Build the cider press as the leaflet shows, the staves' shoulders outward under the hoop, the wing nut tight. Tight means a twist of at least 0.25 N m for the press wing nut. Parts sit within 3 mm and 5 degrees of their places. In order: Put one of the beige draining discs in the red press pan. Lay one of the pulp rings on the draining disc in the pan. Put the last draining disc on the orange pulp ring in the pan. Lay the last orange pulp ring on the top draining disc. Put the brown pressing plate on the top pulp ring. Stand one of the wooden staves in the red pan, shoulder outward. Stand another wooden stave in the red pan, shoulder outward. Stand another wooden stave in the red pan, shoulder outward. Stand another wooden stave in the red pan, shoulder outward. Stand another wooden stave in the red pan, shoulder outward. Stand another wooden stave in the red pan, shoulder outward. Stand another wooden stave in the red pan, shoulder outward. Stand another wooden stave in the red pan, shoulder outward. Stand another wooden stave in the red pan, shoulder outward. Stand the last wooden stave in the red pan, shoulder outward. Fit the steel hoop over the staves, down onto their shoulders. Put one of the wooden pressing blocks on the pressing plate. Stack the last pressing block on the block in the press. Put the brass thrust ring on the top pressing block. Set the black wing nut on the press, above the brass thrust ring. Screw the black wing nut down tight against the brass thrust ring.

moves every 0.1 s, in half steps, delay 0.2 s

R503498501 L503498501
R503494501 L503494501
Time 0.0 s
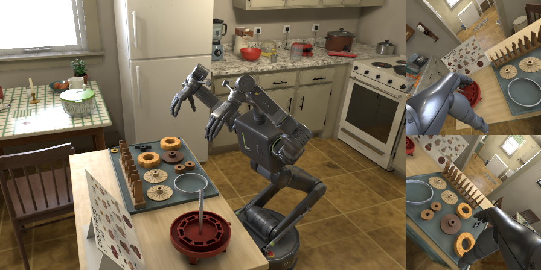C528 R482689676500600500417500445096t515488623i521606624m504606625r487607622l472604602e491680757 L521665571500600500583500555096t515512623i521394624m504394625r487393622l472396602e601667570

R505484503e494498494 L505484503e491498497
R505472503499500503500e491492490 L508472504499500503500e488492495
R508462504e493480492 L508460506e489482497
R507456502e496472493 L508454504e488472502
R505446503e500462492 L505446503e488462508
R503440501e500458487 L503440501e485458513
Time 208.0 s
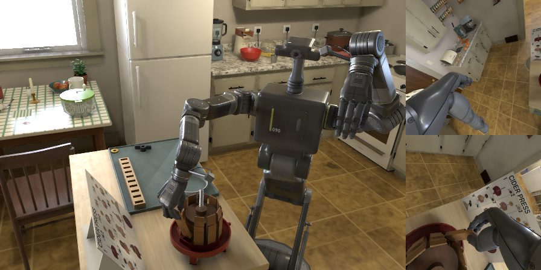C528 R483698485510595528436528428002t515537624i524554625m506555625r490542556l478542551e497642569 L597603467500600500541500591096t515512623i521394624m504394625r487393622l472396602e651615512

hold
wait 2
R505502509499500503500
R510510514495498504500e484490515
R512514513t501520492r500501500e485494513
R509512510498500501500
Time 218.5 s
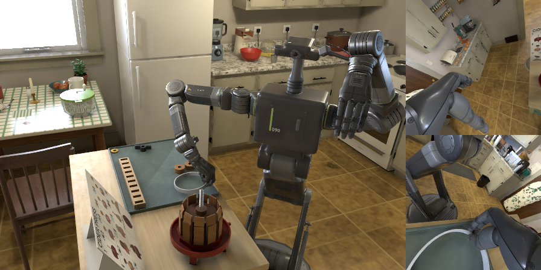C528 R511737589500600499594500467000t515540624i524551625m506552625r490542557l479541552e475656663 L597603467500600500541500591096t515512623i521394624m504394625r487393622l472396602e651615512

R509416441
R511416419501502502500
R510418411
R512418410503502501500
R512416410501502502500
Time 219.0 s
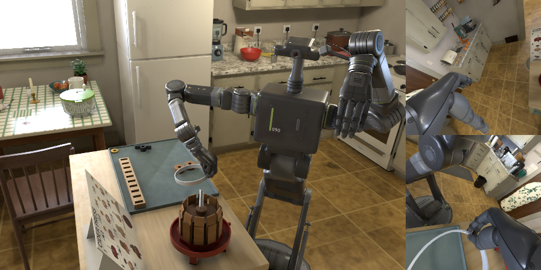C528 R513716573500600500594500466000t515540624i524551625m506552625r490542556l478541551e472654654 L597603467500600500541500591096t515512623i521394624m504394625r487393622l472396602e651615512

R515416412e488468414
R515416412499502503500e493460410
R513416414501502502500
R513416414501504502500
R513416412
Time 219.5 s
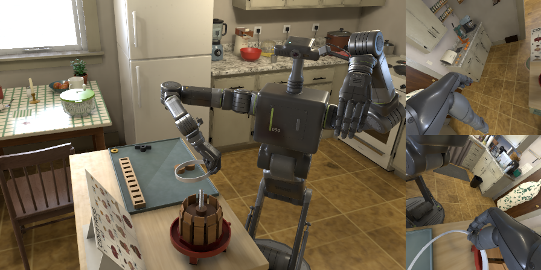C528 R515698554499600500594501465000t515540624i524551625m506552625r490542556l478541551e469647632 L597603467500600500541500591096t515512623i521394624m504394625r487393622l472396602e651615512

R515416412
R513418414501502502500
R515420412e527456412
R513426408e535456410
R516438401499502503500e542462405
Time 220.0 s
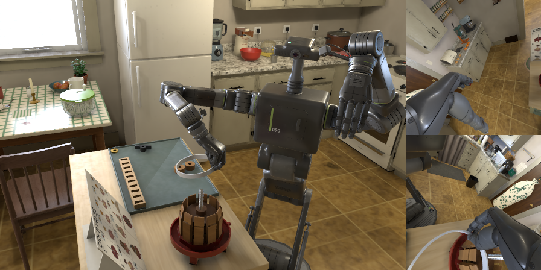C528 R517679532499600501593501463000t515540624i524551625m506552625r490542556l478541551e472638611 L597603467500600500541500591096t515512623i521394624m504394625r487393622l472396602e651615512

R516458395e549476401
R515482393e553488402
R514514397501502502500e556502403
R513538408
R510554430
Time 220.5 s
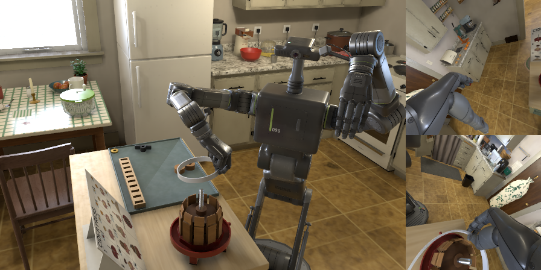C528 R520671507499600501592501462000t515540624i524551625m506552625r490542556l478541551e483633587 L597603467500600500541500591096t515512623i521394624m504394625r487393622l472396602e651615512

R505552455499502503500
R502532479
hold
hold
hold
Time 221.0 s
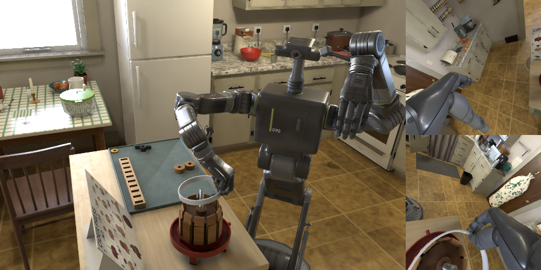C528 R521681495499600501592501461000t515540624i524551625m506552625r490542556l478541551e489638578 L597603467500600500541500591096t515512623i521394624m504394625r487393622l472396602e651615512

hold
R501498502
hold
R499500504
hold
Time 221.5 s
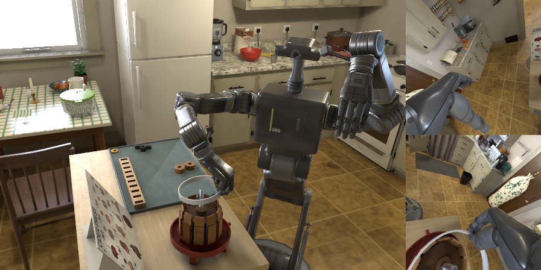C528 R521681496499600501592501460000t515540624i524551625m506552625r490542556l478541551e489638578 L597603467500600500541500591096t515512623i521394624m504394625r487393622l472396602e651615512

R499498504501500504500
hold
hold
R501512504498500501500
R499526504497500499500
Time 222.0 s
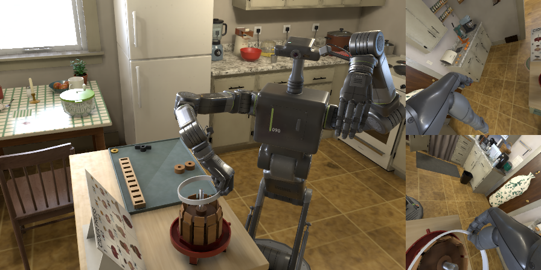C528 R520682496498600501592502460000t515540624i524551625m506552625r490542556l478541551e489638578 L597603467500600500541500591096t515512623i521394624m504394625r487393622l472396602e651615512

R497534505499500496500
R497530505499502496500
R499528504e495516504
R501526504e498510501
R503524503e501506497
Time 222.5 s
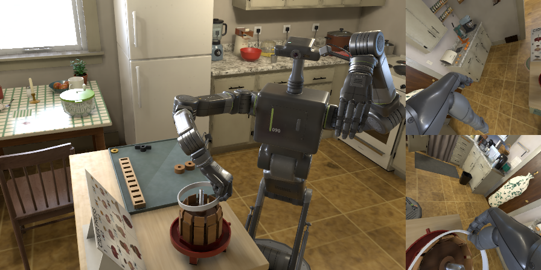C528 R520689496501600499591499460000t515540624i524551625m506552625r490542556l478541551e486643580 L597603467500600500541500591096t515512623i521394624m504394625r487393622l472396602e651615512

R503526501e501514497
R503526501e501514497
R501526502e501514497
R501522504e501508497
R501516502e501510497
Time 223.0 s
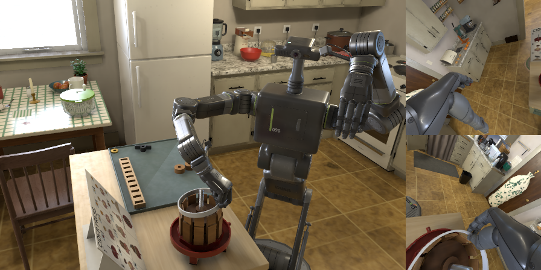C528 R520697496501600500592499460000t515540624i524551625m506552625r490542556l478541551e486646579 L597603467500600500541500591096t515512623i521394624m504394625r487393622l472396602e651615512

R503514501e503506497
R503510501e503504497
R501508502e503502497
Re501504497
hold
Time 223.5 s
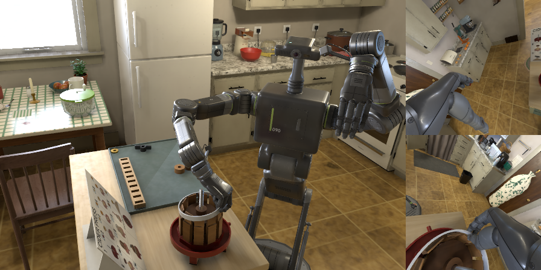C528 R521700496500600499592499460000t515540624i524551625m506552625r490542556l478541551e486647579 L598603467500600500541500591096t515512623i521394624m504394625r487393622l472396602e651615512

hold
hold
R499502503500500500500t503528487i496487494m499487493
Rt500499500i500499500m500499500
Ri501501500m500501500
Rt501499500i501501500m501502500
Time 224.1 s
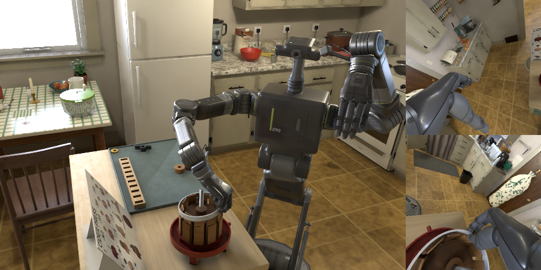C528 R521700496501600499592499460000t515539624i523553626m505553625r490542556l478541551e486648579 L598603467500600500541500591096t515512623i521394624m504394625r487393622l472396602e651615512

Rt500499499i500502499m500502499
Rt500497499i500502499m500502499
Rt500491500i500508500m500508500r500500503l500500502
Rt499488501i500511500m500511500r500499504l500499503
Rt499489501i500510499m500508500r500497504l501498506
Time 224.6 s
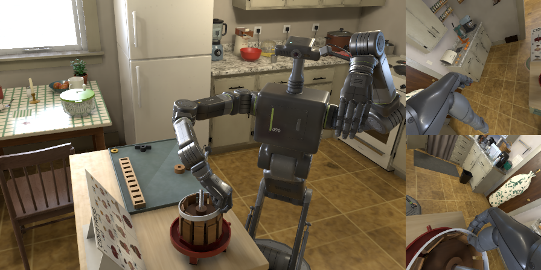C528 R520700496500600499591499460009t516535623i524560625m506560625r490542557l478541552e486648579 L597603467500600500541500591096t515512623i521394624m504394625r487393622l472396602e651615512

Rt499491501i500503500m500502500r500499505
Rt500500501i500499500l500500503
Rt500503501i500497501r500500504l500500502
Rt500505500r500500502l500500502
Rr500500502l501499502
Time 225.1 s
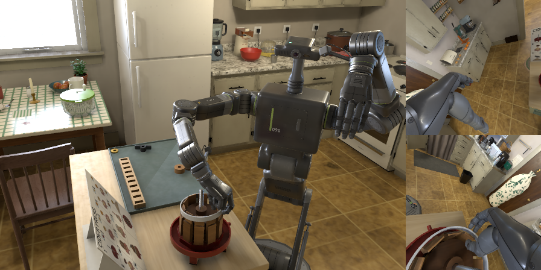C528 R520701496500600500592499460021t515528625i524564625m506564625r490540564l478540558e486648579 L597603467500600500541500591096t515512623i521394624m504394625r487393622l472396602e651615512

Rr500500502
hold
hold
hold
hold
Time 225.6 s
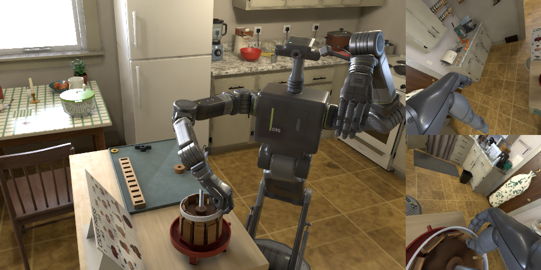C528 R520701496500600499591499460018t515530624i524563626m506564625r490540566l479539559e486648579 L597603467500600500541500591096t515512623i521394624m504394625r487393622l472396602e651615512

R503496503
hold
hold
hold
R496486508
